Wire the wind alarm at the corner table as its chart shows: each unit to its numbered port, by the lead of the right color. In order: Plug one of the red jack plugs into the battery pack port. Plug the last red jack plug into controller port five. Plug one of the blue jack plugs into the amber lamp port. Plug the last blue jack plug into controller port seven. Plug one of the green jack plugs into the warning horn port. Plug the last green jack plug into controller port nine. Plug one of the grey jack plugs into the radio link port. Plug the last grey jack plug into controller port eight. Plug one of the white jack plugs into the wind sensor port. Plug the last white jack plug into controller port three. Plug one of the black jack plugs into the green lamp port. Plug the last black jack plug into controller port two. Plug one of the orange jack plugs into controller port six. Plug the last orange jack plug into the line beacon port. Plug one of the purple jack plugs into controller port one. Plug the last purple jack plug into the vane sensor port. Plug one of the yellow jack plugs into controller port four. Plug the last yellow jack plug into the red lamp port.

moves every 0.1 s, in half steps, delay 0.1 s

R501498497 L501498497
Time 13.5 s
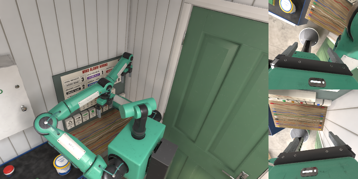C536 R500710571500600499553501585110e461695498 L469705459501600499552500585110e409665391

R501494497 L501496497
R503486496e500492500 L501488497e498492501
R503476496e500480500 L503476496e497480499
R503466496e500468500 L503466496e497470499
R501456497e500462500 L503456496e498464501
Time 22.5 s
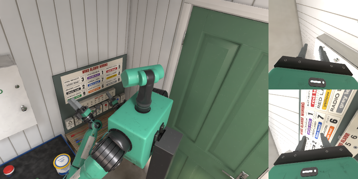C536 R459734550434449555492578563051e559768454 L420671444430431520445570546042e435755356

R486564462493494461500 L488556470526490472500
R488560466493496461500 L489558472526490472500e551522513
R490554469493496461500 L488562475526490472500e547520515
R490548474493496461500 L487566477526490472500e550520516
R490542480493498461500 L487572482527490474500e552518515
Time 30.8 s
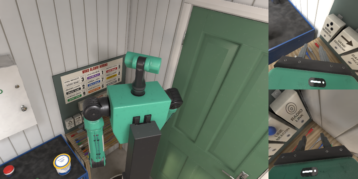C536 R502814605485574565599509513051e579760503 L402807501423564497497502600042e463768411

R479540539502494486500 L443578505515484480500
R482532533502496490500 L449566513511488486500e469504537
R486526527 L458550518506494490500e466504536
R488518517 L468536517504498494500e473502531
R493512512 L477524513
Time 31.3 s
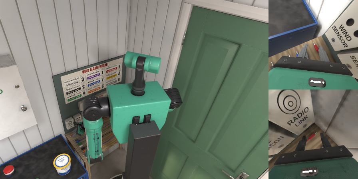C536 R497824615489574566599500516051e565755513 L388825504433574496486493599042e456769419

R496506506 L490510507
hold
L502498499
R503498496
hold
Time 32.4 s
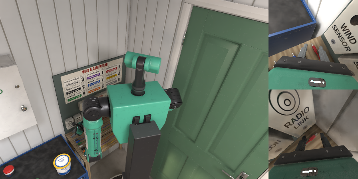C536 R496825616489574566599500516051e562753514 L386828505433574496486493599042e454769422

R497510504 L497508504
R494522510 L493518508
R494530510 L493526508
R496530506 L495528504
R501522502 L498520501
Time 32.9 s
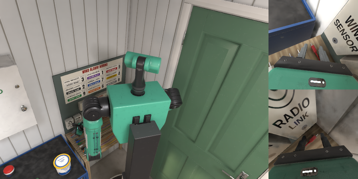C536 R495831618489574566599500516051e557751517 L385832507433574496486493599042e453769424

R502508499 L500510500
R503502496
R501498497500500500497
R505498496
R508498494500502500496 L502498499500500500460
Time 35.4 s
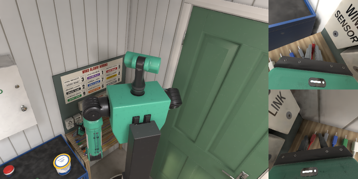C536 R498833610520574564594503467037e543748514 L389832507433574496486493599012e455769424

L506494499
hold
hold
R501498497500500500462
hold
hold
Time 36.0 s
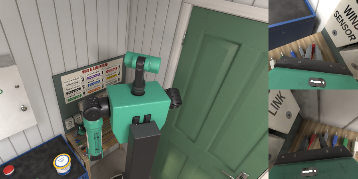C536 R498833610520574564594503467033e542747514 L390831507433574496486493599012e456769424

hold
hold
hold
R505480496 L503488496
R506460490500498500500e541528483 L505478496
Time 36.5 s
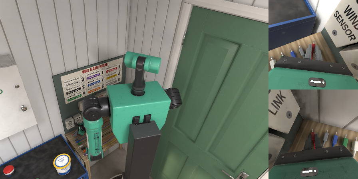C536 R498833610520574564594503467012e542747514 L390831507433574496486493599012e456769424

R510438480500494500500 L508466494501502502500
R518426469500490500500 L512458492502504504500e500498478
R526418457500482500500 L516450488504510505500
R527420445502476499500 L519444484506518508500
R520428431502474499500 L526442481507524510500
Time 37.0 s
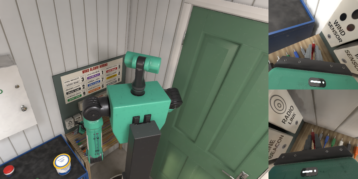C536 R501817604515574565597503474012e559758504 L392822506432573500490491599012e457769418

R512436419502472499500e580526453 L533442482508526512500
R505440413500472500500e577518457 L541448485506526513500
R502442412500472500500 L547454486503526512500
R492440418499472498500 L556462491503526512500
R479436424501472497500 L562468495503526510500e498484450
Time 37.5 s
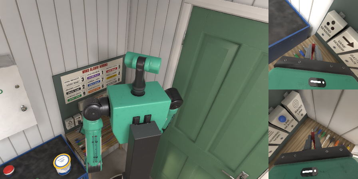C536 R504800583499574567600503499012e580765490 L401808502427566520514486598012e459765400

R462428434500474500500 L564472498499528507500
R450426442500474500500 L563474503496528506500
R442422448500472500500e488498517 L562476514494528505500
R440422449500472500500e484496523 L558478528492526502500
R443422450500472500500 L548482544491526500500
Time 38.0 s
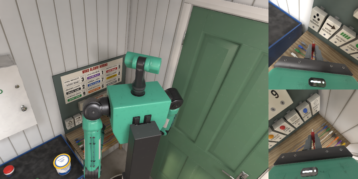C536 R494781566483574566597501524012e584765488 L418801503430561537539489591012e459762390

R440424449499472498500 L538488557490526498500
R434432450499472498500 L527498565487526495500e467516551
R425442454500474500500 L516504566486526493500e459516557
R412468465500474500500 L500516560488526493500e453512554
R400494477500472500500 L489526552488524493500e449508547
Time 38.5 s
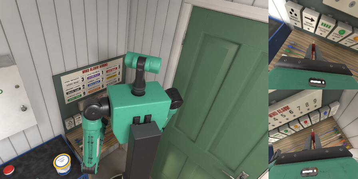C536 R477763553468574559588501547012e574764494 L427799518442567546560497580012e452765400

R398516491500472500500 L480532541489522492500
R404526504500474500500 L479530535491518491500
R423530519501480502500 L481526525493512495500
R444530531501488502500 L485520520
R465526532 L489516514
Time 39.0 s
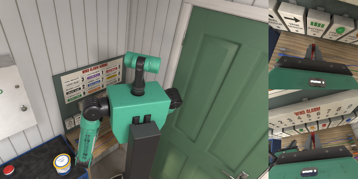C536 R452767552456574551575499566012e560760500 L422807529455575548573500568012e440766410

R479518526500498500500 L492510511
R491508513 L497506504
L500500500
R504498498
hold
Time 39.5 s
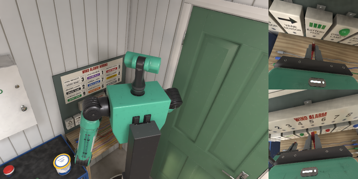C536 R445771557455574550573499568012e556758503 L420810532455575548573500568012e439766412

hold
hold
R501498502 L500498500
R501498506 L496496502
R500496509 L494496505
R498496510 L494496505
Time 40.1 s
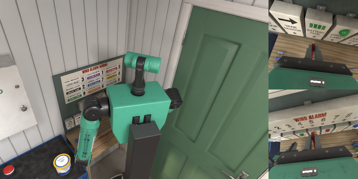C536 R445771558455574550574499568012e555758503 L419810532455575548573500568012e439766413

R497496508 L494494505
R497498508 L493494508
R496498506 L493496508
R495498507e495494513 L495498507
R495496507 L495498507
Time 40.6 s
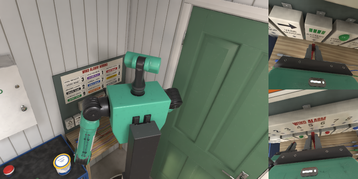C536 R444771561455574550573499568012e554757505 L417810534455575548573500568012e438766415

R494498510501500502500 L495498507
R494498510 L493498508
R493498512 L492496511
R493498512 L490496511
R491498513 L488496512
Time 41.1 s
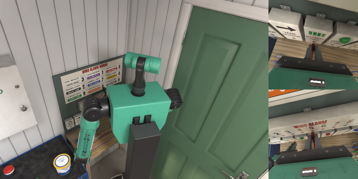C536 R442771562454574549573500568012e552756507 L416810535456576548573500568012e437767417

R490498516 L490496511
R487498519 L487496515
R487498519 L484496519
R486498518 L484496519
R485498520 L486496518
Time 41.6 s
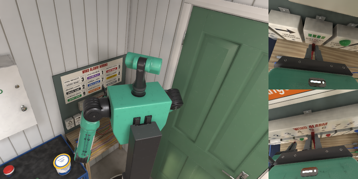C536 R441771563455575549573500568011e551755508 L415810537456577547573500568012e436767419

L487496515
hold
hold
R489500514 L492496511
R495500509 L496496506
R500500504 L501496502
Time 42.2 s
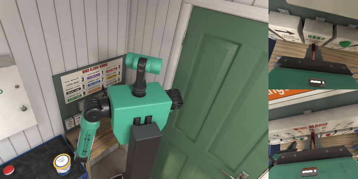C536 R441771563455575548573500568011e550754508 L414810537456577547573500568012e436767420

R504500500 L504496498
R504498498 L503496496503502501500
hold
L504496498
hold
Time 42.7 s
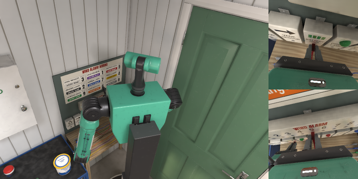C536 R441771563454574549573500568011e552756507 L414810537456576548574500567012e436767418

R504498498500500500510 L504496498500500500510
hold
hold
R504498498
R504496498 L503498496
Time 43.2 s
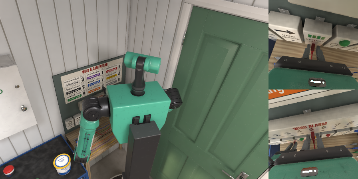C536 R442771563454574549573500568021e552756507 L414810537456576548574500567022e436767418

R509486491 L507490492
R518474482 L512482488
R526460472500504500500 L518472482501498502500e501498488
R537452467500508500500 L523464478501496502500
R554452465500516500500 L524456471504488503500
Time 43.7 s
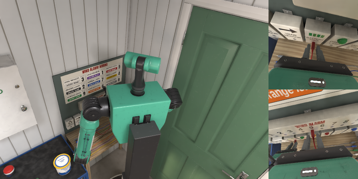C536 R445766560455574550574500567021e554756506 L416807535456575548574500568022e437766415

R572458470500524500500 L526450466506482504500
R588476480500530500500 L529444464508474507500
R591492490502530499500 L527446465508470507500
R560500496502520499500 L518466478507478505500
R523502498
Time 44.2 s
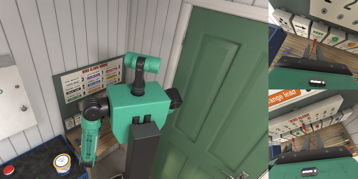C536 R463758553466574558586500551021e562761498 L423794526445571543560498580022e449767411

R502502499499502498500e501498506
hold
hold
R506498499 L504496498
R511498504500502500500 L509496505500502500500 B499501502
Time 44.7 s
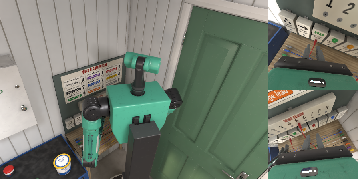C536 R466759554468574559588500547021e563762498 L423793526442570542557498582022e451768411

R518498514500504500500 L515498517500504500500 B496502507
R524498522500506500500 L519500531500506500500 B493503512
R529496528500506500500 L525498539500506500500 B491504515
R536496534501508502500 L531496545500506500500e502504546 B489504518
R541498538501508502500 L532498549500508500500 B488505520
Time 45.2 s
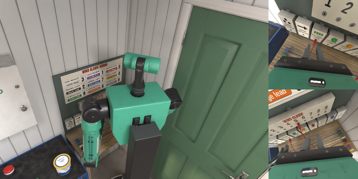C536 R466759554469574559588500547021e563761498 L424793526442570542557498582022e452768411

R542500537500508500500 L532498549500508500500 B488505520
R537498536500508500500 L531498547500508500500 B488505518
R533498531502506499500 L527498543500508500500 B490504516
R527498525502504499500 L522498532 B492503513
R517498516500504500500 L514498520502504499500 B495502509
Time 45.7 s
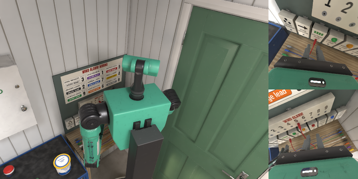C536 R467758554468574559588500547021e563761496 L424792526442570542557499582022e454769411

R509498509 L507498510
L503498501500500500500
hold
hold
hold
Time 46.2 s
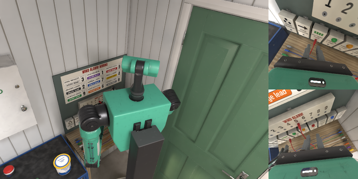C536 R466759554469574559588500547021e563761496 L424792526442570542557498582022e455769411

R502498495
hold
hold
hold
R538502500500514500500 L507476481504486503500
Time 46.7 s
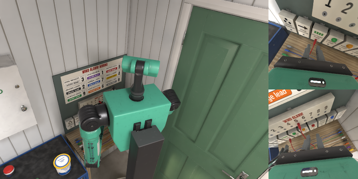C536 R467758554469574559588500547021e563761496 L424792526442570542557498582022e455769411

R575508499500526500500 L512456461509472505500
R592518511500534500500 L513450443511466504500
R589524528502534499500 L506458435511464504500
R580530546502536499500 L493470430510464502500
R572534554500536500500e523500498 L480484430510464502500e528496475
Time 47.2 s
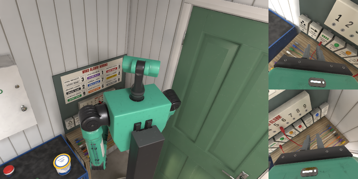C536 R486763558484574565597500523021e571763490 L426783513431565531534492594022e465769407

R566536555500534500500 L472500432507462501500e522496476
R568538554502534499500 L470514432506462499500e523496482
R568540554502534499500 L471534445505462496500e522498494
R564542551500534500500 L469550459505464496500
R556554547500536500500 L469560473502464495500
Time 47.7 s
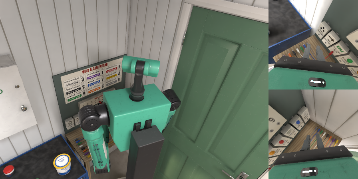C536 R504774574505574567600500492021e575764490 L418787498425565510501486599022e471768402

R544566541500536500500 L471564476501464493500
R532574535499534498500 L472564478500464491500
R528578531501534497500 L474564477499464489500e500500542
R525580528502534499500 L475564481497464490500e473504542
R524582526500534500500 L475564481496464491500e463504544
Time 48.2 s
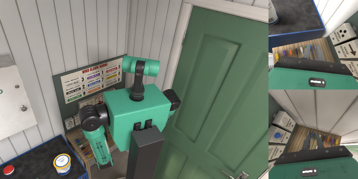C536 R514793584527574561592500460021e570764489 L411804492430570485468487594022e474767410

R520582528500534500500 L474562488495464489500e473500555
R516580530502534499500 L476560496495466489500
R505576533502534499500 L479556503493468490500
R491570533501530502500 L483548506493470490500
R485558529501524502500 L486538507495478494500
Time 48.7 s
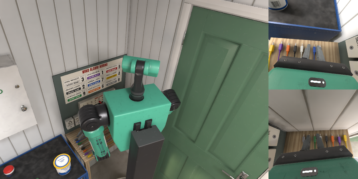C536 R517815594545574550575500434021e556760495 L404820491445574461439497579022e468767424

R484548523500516500500 L487532506498488496500
R486534518500508500500 L491524504499496498500
R491522513 L493518503
R496510506 L496508502
hold
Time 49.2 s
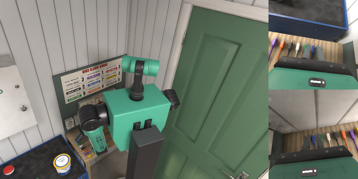C536 R514826600550574545568500426021e542751507 L401828492450574455433500574022e464766434

L499498498
hold
hold
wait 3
R499496498
hold
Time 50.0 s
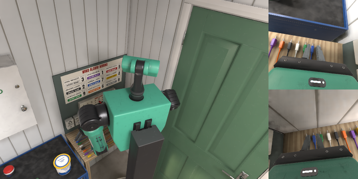C536 R514826600549574545568500427021e542751507 L401828492450574455433500574022e463765434

hold
hold
R501512497 L502510499500498500500
R500524496 L504524498
R500530496 L502530499
R500526496 L501528497
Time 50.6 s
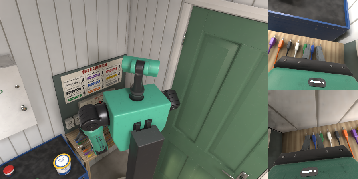C536 R513829599549574545568500427021e540749508 L401830493451574454432500573022e463765435

R501516497 L501518497
R501506497
L502500499
hold
hold
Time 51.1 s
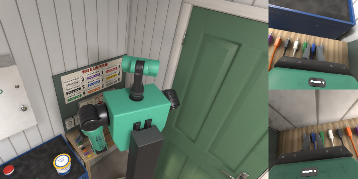C536 R513833599549574546568500427021e537747511 L401835492451574454432500573022e462765436

R501496497501500502478 L499498498502498499478
hold
L501498497500500500500
L502498499
hold
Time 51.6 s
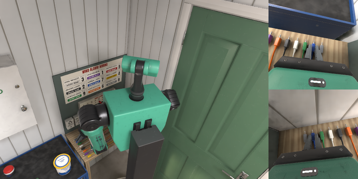C536 R513833599549574546568500427012e537747510 L401835492451575455432500573012e462765436

hold
R503486496 L501484497
R502472495500498500500 L505468497
R504458489499494498500 L511452495503504501500
R508448485499490498500 L514440491504510503500
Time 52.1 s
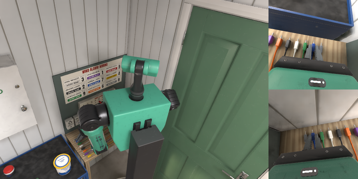C536 R513831599548575546568500427011e540749508 L401832493451575455432500573012e463765435

R514440478501482497500e562540459 L518430487507520505500
R517436472500472496500 L524424486509526509500e524510429
R518434467499466494500 L531422490511532510500
R513432467499464494500 L530420499511534510500
R501430469499462494500 L531420509510536511500
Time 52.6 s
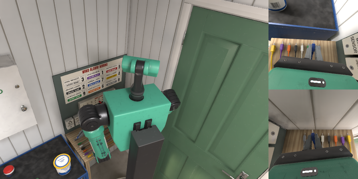C536 R516815593541573554581498442011e557760496 L407814491440575471447491585012e470767419

R492428470499462494500 L531420518511536513500
R484428472499462494500 L533422522510536511500e494502456
R480428472500462496500e550502498 L534420524507536510500e487502464
R477428471500462496500 L536422525505536511500
R478428473499462494500 L541428529504538509500
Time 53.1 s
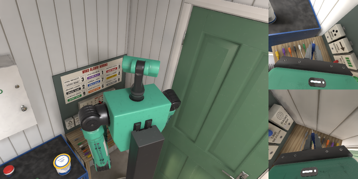C536 R514796585523572566596493473011e573764490 L416793495429570499479479596012e471768405

R475428472499462494500 L549444541503538507500
R475428470500462496500 L556462553503538505500
R468434466500462496500 L562480561500538504500e485502511
R462438463499462494500 L565492562499538503500e483502515
R453446458499462494500 L568498563498538501500e485502520
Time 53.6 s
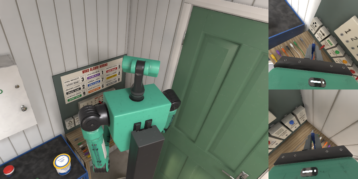C536 R507778578503571570599488508011e583762491 L430780507429565526514477596012e469768404

R447452454500462496500 L566502564497540499500
R444456453500462496500e500492524 L565512562496540497500
R444460452499462494500e496490529 L562522561496538497500
R439464456499462494500 L559536558496538495500
R433470461498462496500 L554546558495538494500
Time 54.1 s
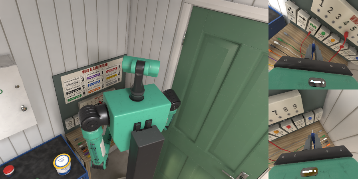C536 R494765566483572568589482541011e584760497 L447782525442566547546480586012e466769410

R424486472498466496500 L541554558494538492500
R419500483500470496500 L529556560494536492500
R419512497501478497500 L507556561496528491500e459498544
R427518509499488498500 L485554561497518495500e459496549
R440524522500494500500 L472550558e469494550
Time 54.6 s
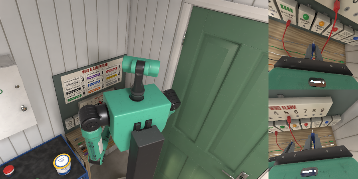C536 R474763560468573560573479565011e575758503 L457796541463572559570480569012e459768419

R453524531 L470546552501502497500
R469524533 L473538546
R479518530 L478530537
R485514525 L484522527
R489510519 L489516519
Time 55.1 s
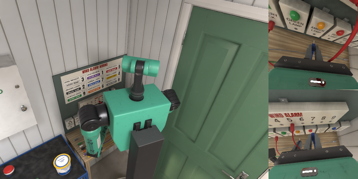C536 R462770568466573559571479567011e565756506 L450808555466573560572479566012e454767430

L493508508
R498500501
hold
L501498497
hold
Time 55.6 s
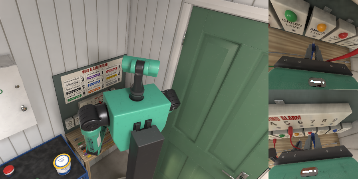C536 R460771571466573560571479567011e564756507 L448811557466573560572479566012e453766433

R501498497
hold
R498496501 L496498500
R495494504 L493498503
R493494508 L489500505
R493496508 L489500505
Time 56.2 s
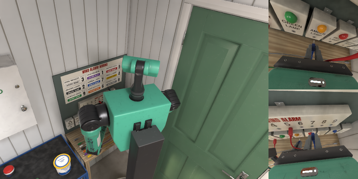C536 R460771572466573560571479567011e563755507 L447811558466573560572479566012e453766433

R495496507 L491498504
R494496505 L492496506
R494496505 L494496505
R494496505 L494498505
R495498507 L492498506
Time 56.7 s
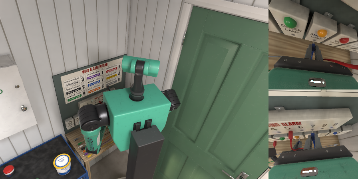C536 R458770574466573560571479567011e561755509 L444811560466573560572479566012e451765435

R495498507 L493498508
R493496508e492492511 L491498509
R491496509e492490511 L489498510
R489496510e489492510 L490498511
R489496510 L488498512
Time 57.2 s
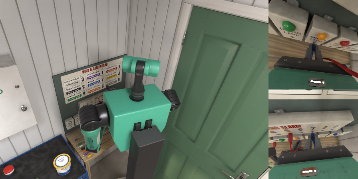C536 R456771576466574559571479567011e559753510 L443811562466573559572479567012e451765437

R488496512 L486498513
R485498516 L484498517
R484498517 L481498520
R484498517 L483498519
R485498516 L483498519
